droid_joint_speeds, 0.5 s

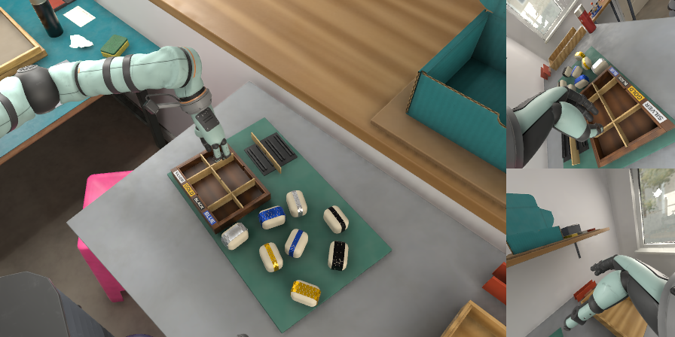R joints -47 111 74 140 -154 68 -48, 451 -254 400, 69 56 -45, 67 -73 12, 81, tips 13 -10 103, 18 89 104, 3 90 105. L joints 50 52 -33 85 113 -91 -17, 534 240 82, -3 10 -99, -30 95 11, 15, tips 12 -25 104, 19 -53 105, 4 -52 105. Torso joints 250. Base. Camera 406 -331 863, 20 52 -83, 90 -43 -6

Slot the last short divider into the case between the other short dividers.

[0.00, 0.00, 0.00, 0.00, 0.00, 0.00, 0.00, 0.00, 0.000, 0.000, 0.000, 0.000, 0.000, 0.000, 0.000, 0.000, 0.000, -0.05, -0.05, 0.02, 0.06, -0.53, 0.35, 0.58, 0.83, 0.000, 0.000, 0.000, -0.003, 0.003, -0.001, 0.000, 0.000, 0.000, -0.001, 0.000, 0.000, 0.000]
